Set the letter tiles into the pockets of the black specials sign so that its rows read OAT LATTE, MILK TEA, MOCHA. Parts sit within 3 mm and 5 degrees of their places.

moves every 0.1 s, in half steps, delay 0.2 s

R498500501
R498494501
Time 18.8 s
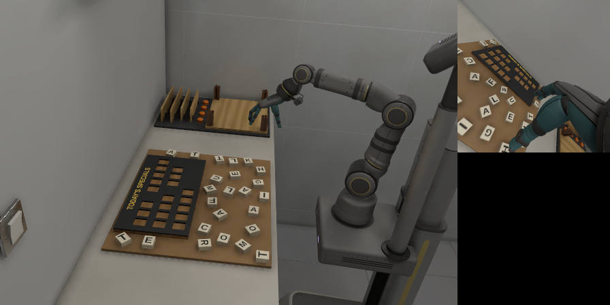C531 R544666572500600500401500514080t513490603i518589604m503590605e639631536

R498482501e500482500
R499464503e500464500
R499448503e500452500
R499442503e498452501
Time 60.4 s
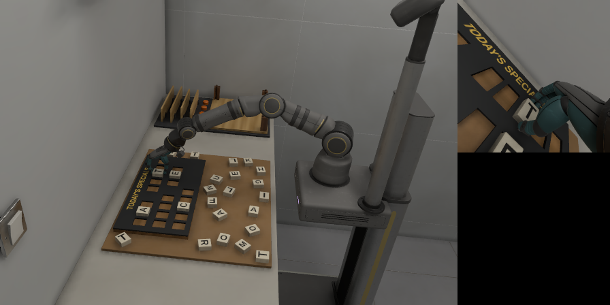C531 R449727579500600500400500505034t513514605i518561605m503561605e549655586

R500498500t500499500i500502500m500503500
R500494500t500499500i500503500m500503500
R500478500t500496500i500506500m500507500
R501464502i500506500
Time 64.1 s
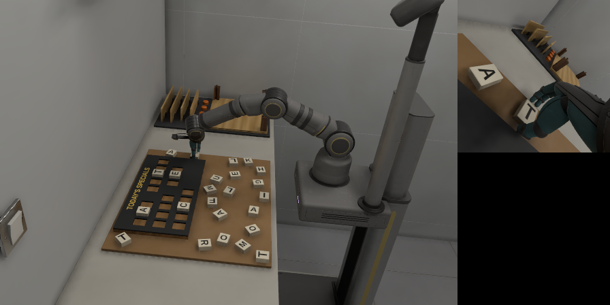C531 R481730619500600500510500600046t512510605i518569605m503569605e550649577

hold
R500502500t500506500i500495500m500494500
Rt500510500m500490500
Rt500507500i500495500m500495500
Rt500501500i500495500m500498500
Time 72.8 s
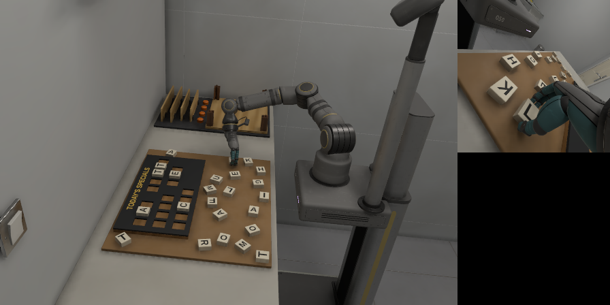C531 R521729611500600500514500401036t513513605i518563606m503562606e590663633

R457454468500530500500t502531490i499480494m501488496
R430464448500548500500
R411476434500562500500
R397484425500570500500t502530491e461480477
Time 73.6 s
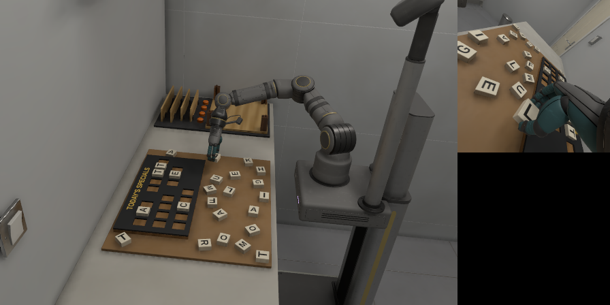C531 R499717595501600500463501407034t512514604i518561605m504561605e582654627

R389502419501576502500t503527492i500482495m500489497
R389506419501576502500t502526493i500483495
R389508421501576502500t501524494i500484496m500490497
R391508420501576504500t501523494i499485496m500491497
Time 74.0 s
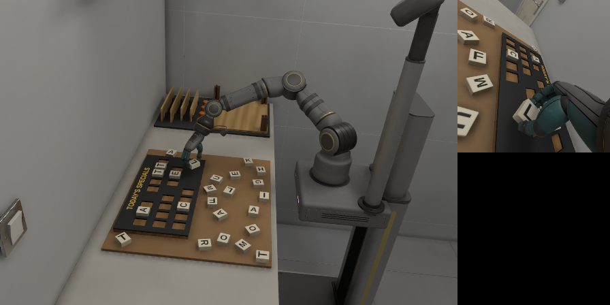C531 R479717580502600500424501436034t513514605i517561605m503561606e569646614

R392508422501574504500t501522494
R404504431501566504500t501522495i500486496
R419504442501554504500t501524494i500485496
R448508460501536504500t502528492i500482495m501489497
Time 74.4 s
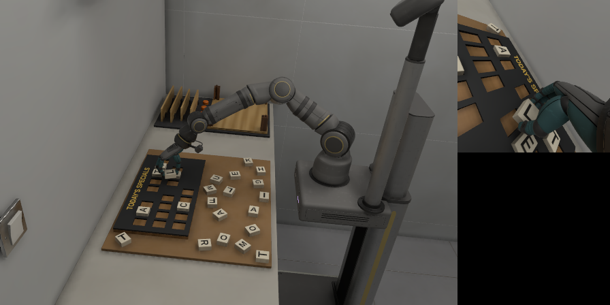C531 R459719565502600499402502479034t513514604i517561605m503561605e555644589

R471516477503520503500t502530491
R489524494503510501500i499481494
R496526500m500489496
R499522503t502528492i499482495
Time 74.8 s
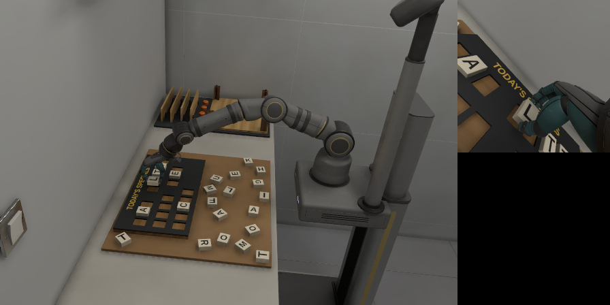C531 R448721556500600499400501505034t513514604i518560605m504561606e548653573

R501516502501500502500
R501508502
Rt502527493i499483495m500490497
hold
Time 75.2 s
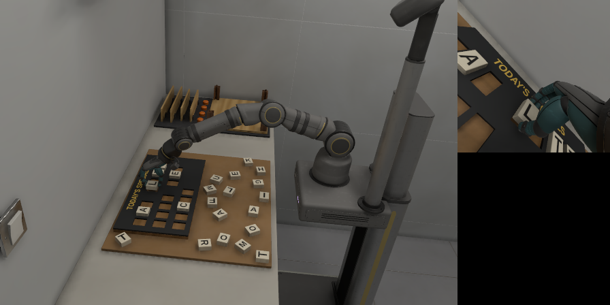C531 R447725556500600500400500507034t513514604i518560605m504560605e547656571

hold
Rt502525494i499484496
hold
R501498502
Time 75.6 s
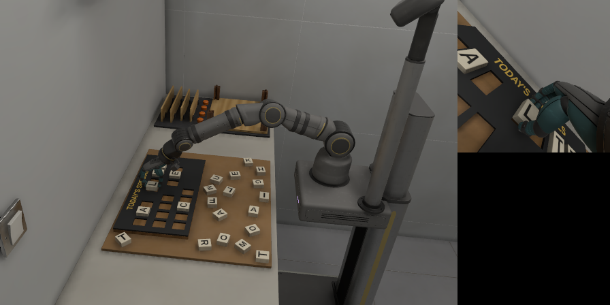C531 R447726556500600500400500507034t513514604i518560605m503560605e547656571

Ri500485496
Rt502525494m500491497
hold
hold
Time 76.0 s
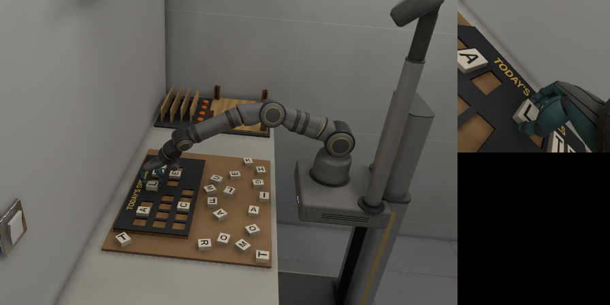C531 R447725556500600500400500507034t513513604i518560605m503560605e547656571

R501500502500498500500
R501502504500496500500
R501504504
R501504502
R501506502500498500500
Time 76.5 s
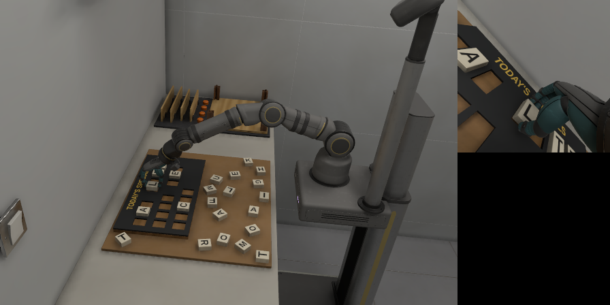C531 R447726556500600500400500506034t513514604i518560605m503560605e547656572

R501508502
R501508502
hold
hold
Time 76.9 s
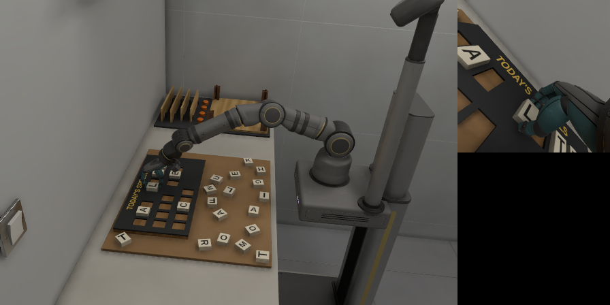C531 R447727556500600500400500504034t513514604i518560605m503560605e547656572

R501504502t502520496i499488497m501493498
Rt500507499i500496499m500498499
Rt500499500i500501500m500501500
Rt500499500i500501500m500501500
R500500500t500498500i500502500m500502500
R500494500t500498500i500503500m500503500
R500480500t500495500i500507500m500507500
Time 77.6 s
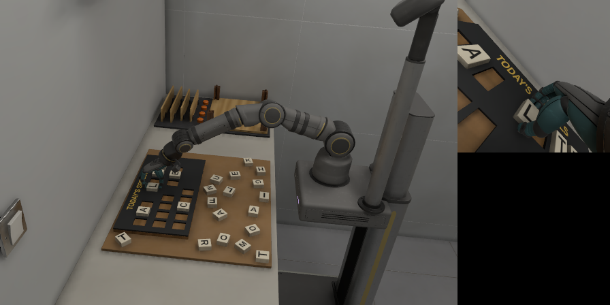C531 R447728556499600500400499504037t513511604i518562605m503561605e547656572

R501464502t500492500i500512500m500512500
R505460502500506500500t500490500i500513500m500513500
R512468502499516498500t500493500
R525480503499538498500t500497500e515464477
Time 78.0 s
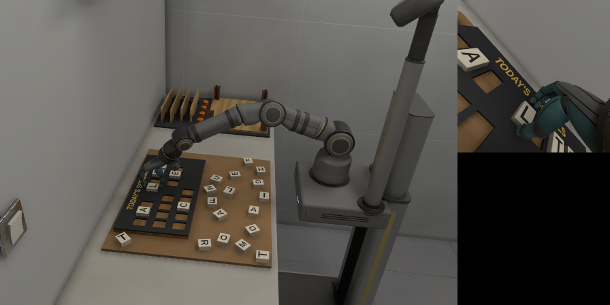C531 R447724556500600500400500504048t513507605i518568605m503568605e547655572

R542490503499558498500e520456458
R558494505500580500500e526456440
R567492506501596502500e525468432
R571490506501604502500
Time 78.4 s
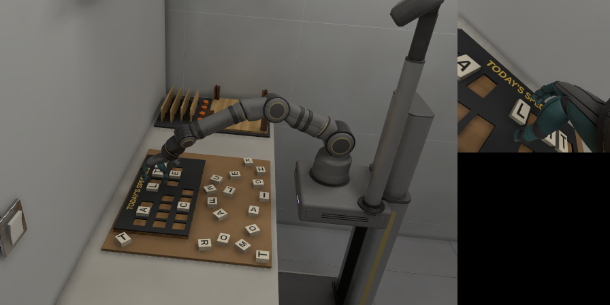C531 R451720556501600500403501525064t512501605i518577605m503577605e550648568

R572490508502606499500
R574494507501608497500
R575496505501608497500
R575500505502606499500
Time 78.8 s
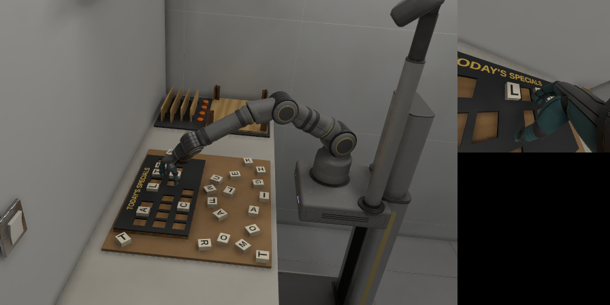C531 R464719557500600499437500578064t512501605i518577605m503577605e554644557

R575502505501606497500
R575506505499606498500
R575508505499606498500
R575508505499606498500
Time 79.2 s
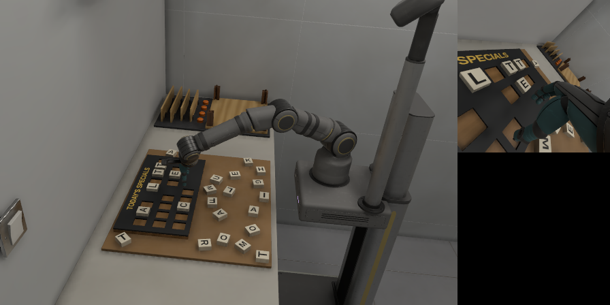C531 R478718559499600500502500600064t512501605i518577605m503577605e553649552

R573510505499604498500
R565516507499592498500
R553520505499576496500
R536524503497552497500
